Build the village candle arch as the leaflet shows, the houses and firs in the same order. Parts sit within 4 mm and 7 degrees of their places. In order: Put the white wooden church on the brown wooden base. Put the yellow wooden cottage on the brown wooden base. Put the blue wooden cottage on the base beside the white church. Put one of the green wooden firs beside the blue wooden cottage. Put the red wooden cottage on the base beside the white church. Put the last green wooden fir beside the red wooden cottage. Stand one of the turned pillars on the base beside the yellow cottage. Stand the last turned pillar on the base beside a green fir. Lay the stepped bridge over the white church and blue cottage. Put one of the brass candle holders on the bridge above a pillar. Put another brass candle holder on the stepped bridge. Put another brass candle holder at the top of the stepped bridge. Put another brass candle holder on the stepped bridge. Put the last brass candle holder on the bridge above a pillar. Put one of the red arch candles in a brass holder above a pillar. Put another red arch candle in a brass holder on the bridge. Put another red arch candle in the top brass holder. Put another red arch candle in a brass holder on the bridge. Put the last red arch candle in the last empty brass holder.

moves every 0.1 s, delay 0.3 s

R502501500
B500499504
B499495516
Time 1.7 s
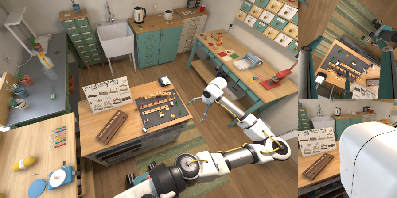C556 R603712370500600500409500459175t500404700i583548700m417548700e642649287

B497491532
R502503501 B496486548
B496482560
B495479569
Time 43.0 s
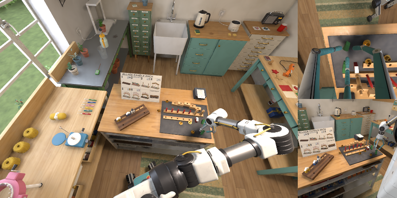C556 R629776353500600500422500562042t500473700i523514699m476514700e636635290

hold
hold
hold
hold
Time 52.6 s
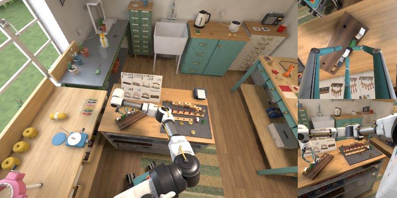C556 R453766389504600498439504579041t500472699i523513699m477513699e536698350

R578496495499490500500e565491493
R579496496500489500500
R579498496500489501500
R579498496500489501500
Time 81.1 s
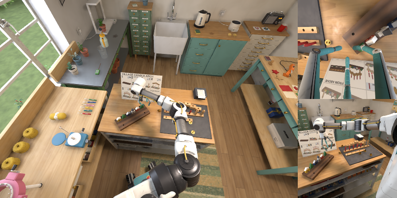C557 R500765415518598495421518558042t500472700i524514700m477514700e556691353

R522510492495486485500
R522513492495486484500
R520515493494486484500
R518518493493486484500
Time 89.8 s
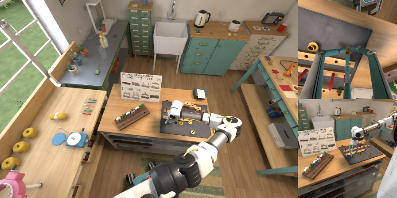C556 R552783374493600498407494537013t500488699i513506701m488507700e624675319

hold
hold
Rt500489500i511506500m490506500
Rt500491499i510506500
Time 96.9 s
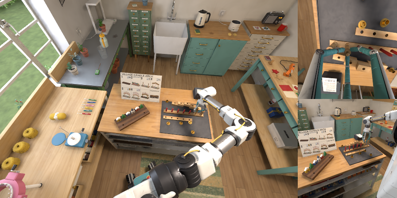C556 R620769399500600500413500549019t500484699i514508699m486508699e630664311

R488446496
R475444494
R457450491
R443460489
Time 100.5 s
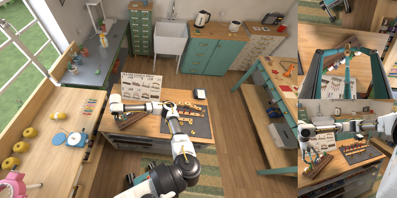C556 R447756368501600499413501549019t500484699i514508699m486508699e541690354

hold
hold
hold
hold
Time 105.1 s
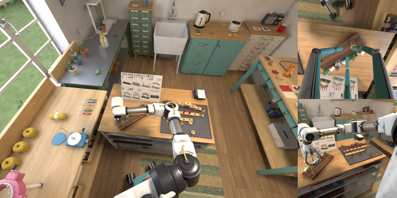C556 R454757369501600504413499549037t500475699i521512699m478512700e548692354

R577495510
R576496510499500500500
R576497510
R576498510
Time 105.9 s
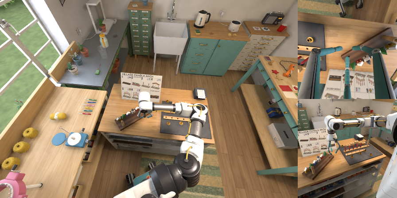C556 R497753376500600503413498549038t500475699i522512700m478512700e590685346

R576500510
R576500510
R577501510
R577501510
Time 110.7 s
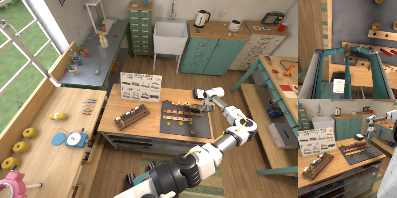C556 R635769397500600500413500549022t500483699i515509700m485509700e630662310

Rt500506500i492496498m507496497
Rt500506499i491495497m508495497
Rt500506498i490494497m509494497
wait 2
R500493499
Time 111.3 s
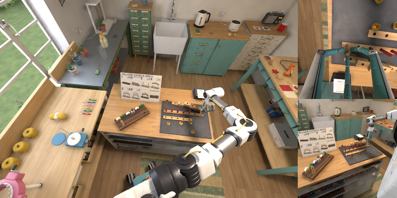C556 R635769397500600500413500549020t500485701i514509700m485509700e630662310

R499485499
R498470499
R493459498
R480451499
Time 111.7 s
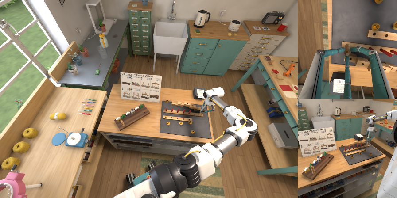C556 R635769397500600499413500549019t500485700i514509700m485508700e630662310

R465449500
R449456500
R438466501
R431477501
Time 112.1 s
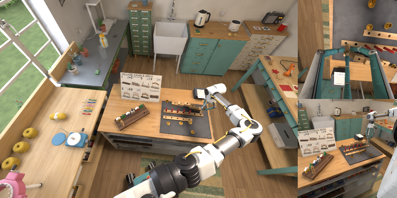C556 R633758397500600500413500549019t500485700i514508700m485508700e632659307

R427486501
R426492501
R424496501e485517527
R425499501e482518530
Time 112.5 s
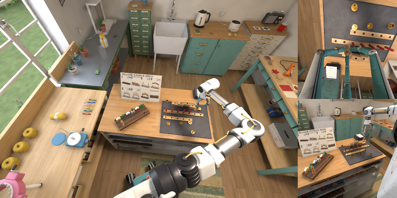C556 R613745398500600500413500549019t500485700i514508700m485508700e632657307

R424500502e478518533
R425500502
R425500502
R425501501
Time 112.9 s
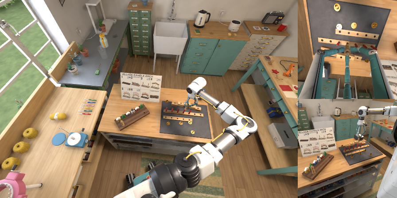C556 R592743398500600500413500549019t500485700i514508700m485508700e629661312

R425501501
R425501501
R425500502
R425501501501500501500e453519540
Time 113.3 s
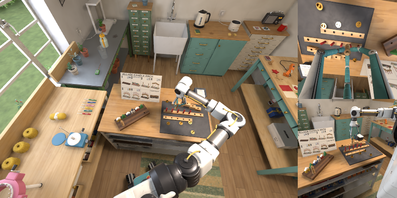C556 R568743399500600500413500549019t500485700i514508700m485508700e622667322

R425501501e450517539
R425501501e447514538
R426502501
R426505502
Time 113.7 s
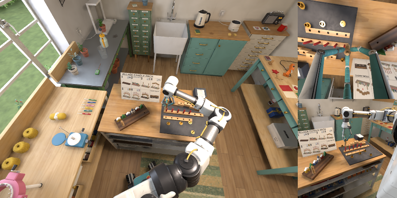C556 R545743400500600500413500549019t500485700i514508700m485508700e611673333

R427509502
R429517501
R434525501
R447535501
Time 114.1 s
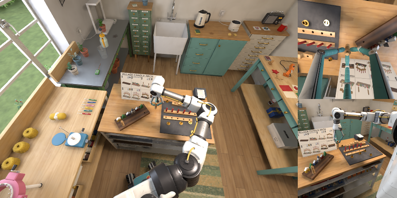C557 R518744401500600500413500549019t500485700i514508700m485508700e596677343

R461541501
R478539500
R490532499e480511503
R498520499
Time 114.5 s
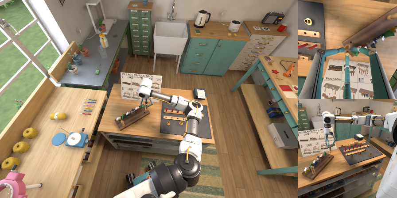C557 R498752401500600500413500549019t500485700i514509700m485508700e580683350

hold
hold
hold
hold
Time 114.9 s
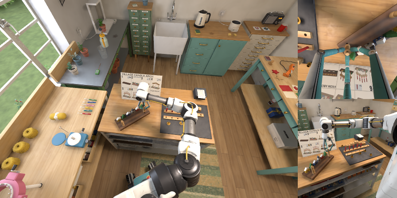C557 R494761401500600500413500549019t500485700i514508700m485508700e574687351

hold
hold
R502501499
R503501499
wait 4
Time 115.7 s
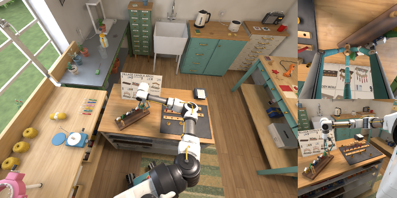C557 R494762401500600500413499549019t500485700i514508700m485508700e574687351

R502501500499500499500
R502503500497500498500
R501505500496500498500
R501506499
R502506499498500499500
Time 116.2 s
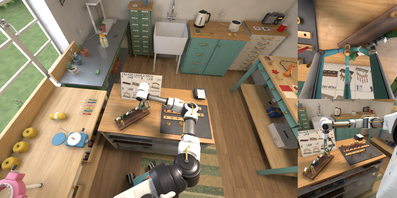C556 R494762402500600500413500549019t500485700i514508700m485508700e574687351

R502506499
R502507499
R501508499
R501509499
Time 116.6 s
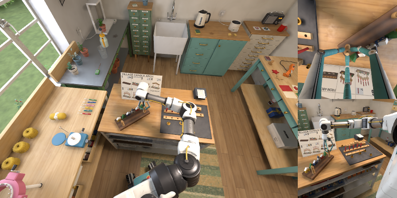C557 R494763401502600497413503549019t500485700i514508700m485508700e572688351

R502509499
R502509499
hold
hold
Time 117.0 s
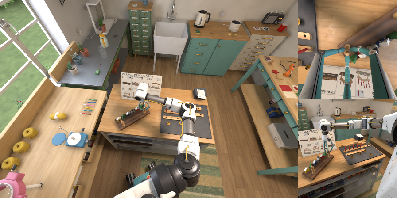C557 R494765401502600496413504549019t500485700i514508700m485508700e571689351

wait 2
Rt500500499i500499500m501500500
Rt500500499i500499500m501500500
Rt500499500i501500500m499500500
Ri501501500m499501500
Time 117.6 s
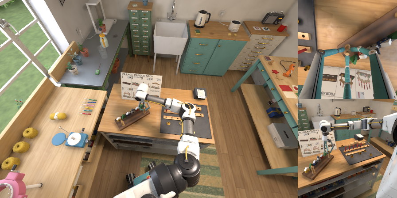C556 R494767401502600496413504549019t500485700i514508700m485508700e571690351

Rt500498501i501501500m498501500
Rt500497500i502502500m498501500
Rt500492500i506504500m494504500
Rt500488499i510506499m490506500
Rt500486499i513507499m486508500
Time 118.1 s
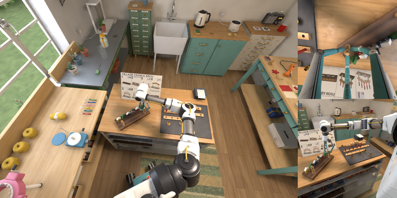C556 R494767401502600496413504549024t500482701i516509700m484509700e571690351

Rt500487499i512506499m487507499
Rm493504500
Rm498501500
hold
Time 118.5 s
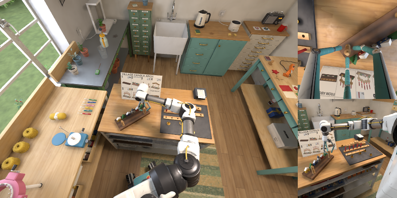C557 R494767401502600496413504549048t500469700i526515700m473515700e571690351

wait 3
R501498499
R501491499
R506481500500502500500
R516473502501506500500
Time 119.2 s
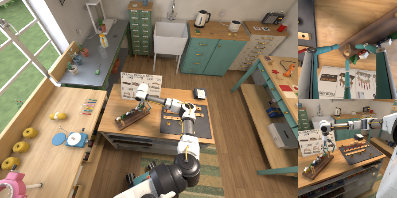C557 R494767401502600496413504549064t500461699i533519699m467519700e571690351

R531471505501512500500
R549476508501517500500
R564483511501522500500
R573490513501524499500e539487488
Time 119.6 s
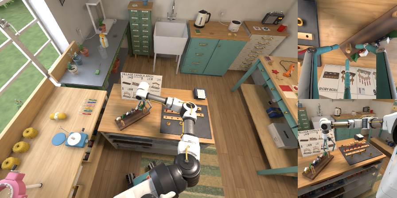C557 R497762402502600497415504552064t500461699i533519699m467519700e573688351

R576495514501525499500
R577498514501525500500
R577500513501525500500
R577501513501525500500
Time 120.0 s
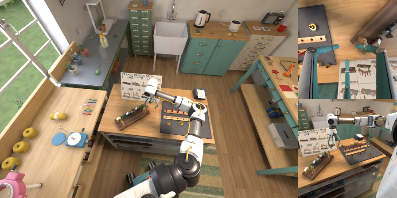C556 R515756406502600498429503570064t500461699i533519699m467519700e585684348

R578501513501525500500
R577503514501525500500
R577503514501524500500
R577505514501524499500
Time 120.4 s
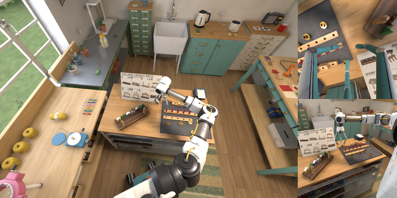C557 R536756410501600498447502585064t500461699i533519699m467519700e599681341

R577505514501525500500e515492489
R577507513501525500500
R577509513501525500500
R576512513501525500500
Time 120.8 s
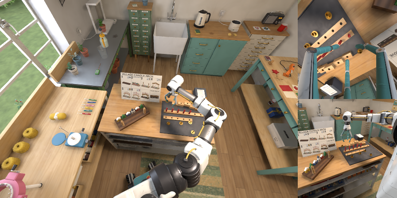C556 R562756415501600499475502597064t500461699i533519699m467519700e608678335

R572516513501524500500
R564521511501522500500
R552523508501519500500
R536524505501514499500
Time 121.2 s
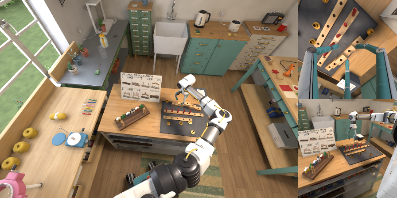C556 R583759419500600499499501600064t500461699i533519699m467519700e613676331

R522521502501510499500
hold
R505507499
hold
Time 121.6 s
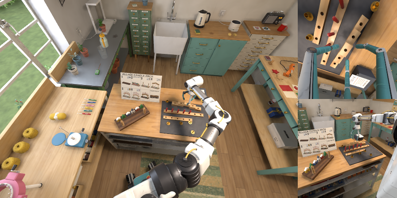C557 R601766423500600499523501597064t500461699i533519699m467519700e612677331

hold
hold
hold
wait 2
R499501498
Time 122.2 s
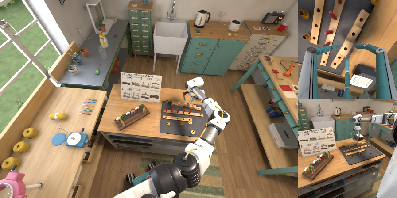C557 R603768423501600500526500597064t500461699i533519699m467519700e612678331

hold
hold
R500500499
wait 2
R502508499
R503515499500500501500
R503521499
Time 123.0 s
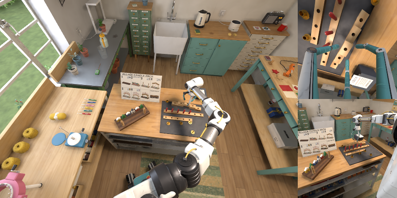C557 R603768423501600500526500597064t500461699i533519699m467519700e612679331

R502521499
R500516499
hold
hold
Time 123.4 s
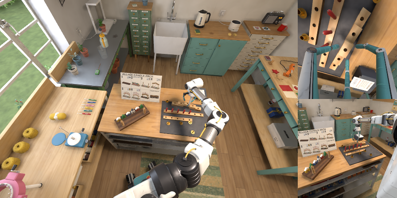C557 R603772423500600500526500597064t500461699i533519699m467519700e611680331

R501501498
hold
hold
Rt500510500i488493500m513493500
hold
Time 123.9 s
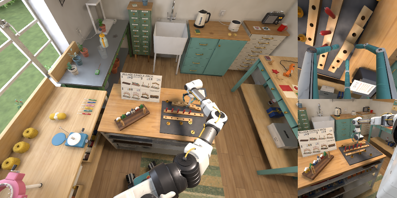C557 R603775423500600500526500597064t500461699i533519699m467519700e610682332

Ri488493500m512494500
Rt500503500m505497500
Rt500505500i493495500m506495499
Rt500507499i491493499m506493498
Rt500509498i491492498m507492497
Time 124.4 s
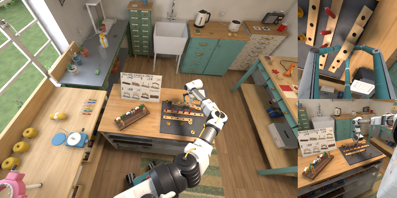C557 R603775423500600500526500597042t500469700i523513700m478514700e610682332

Rt500510498i493491498m506491497
Rt500512497i496491497m505491497
Rt500514496i498491496m503491497
hold
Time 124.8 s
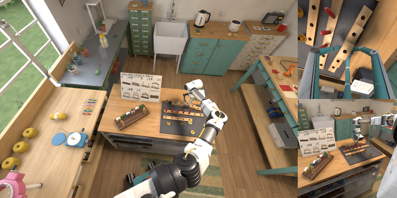C557 R603775423500600500526500597036t500469700i517511700m482512699e610681332

hold
hold
hold
R500492498500499500500
R499483498500498500500e497493505
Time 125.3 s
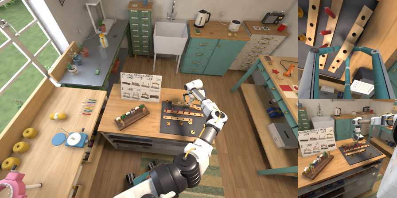C557 R603776423500600500526500597036t500470699i517511698m482511699e610682332

R495469497500496500500e501487503
R489457495500494500500
R476448492500491500500
R464445488500490500500
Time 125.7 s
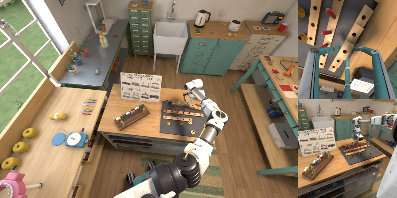C557 R603774423500600500525500597036t500470699i517511698m482511698e610681331

R450449485500489500500
R442456483500488500500
R435464481500488501500
R432470480500488501500
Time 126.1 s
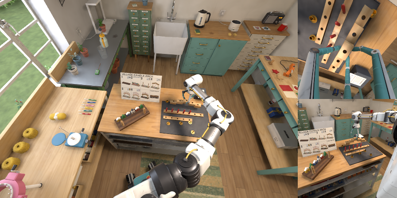C557 R595757421500600500516500599036t500470699i517511698m482511698e614675329

R430476479500488501500
R428480479500488500500e479503520
R427484479499488500500
R427486479499488500500
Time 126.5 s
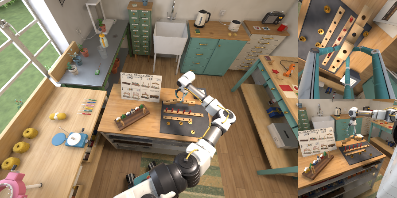C557 R578747416500600500504500600036t500470699i517511698m482511698e615672329

R427489479500488501500
R427491478500488501500
R426493478500488501500
R426494478500488500500e456509529
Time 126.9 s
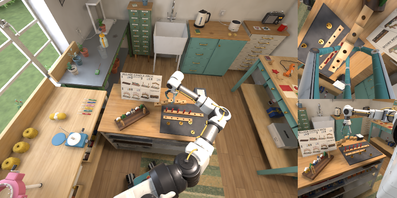C557 R552740409500600500489500599036t500470699i517511698m482511698e611673333

R426495479500488500500
R427496479500487500500
R427498479499488501500
R427499478499488501500
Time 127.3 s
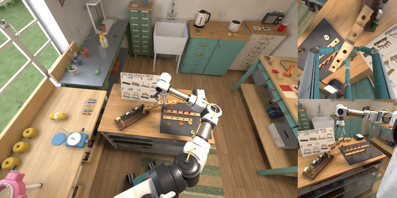C557 R529738403500600500476500597036t500470699i517511698m482511698e601676340

R426500478500488501500
R427501478500488501500e440507521
R427502479500488501500e437505519
R429504480500488500500e436504516
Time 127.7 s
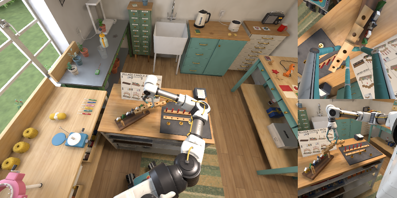C557 R505738396500600500464500593036t500470699i517511698m482511698e588679348

R434507481500489500500e436504513
R442511483500490500500
R458514487501492501500
R475516492
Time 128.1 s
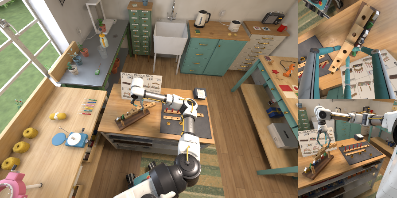C557 R482738390500600500452500588036t500470699i517511698m482511698e571681353

R489513495500497501500
hold
hold
hold
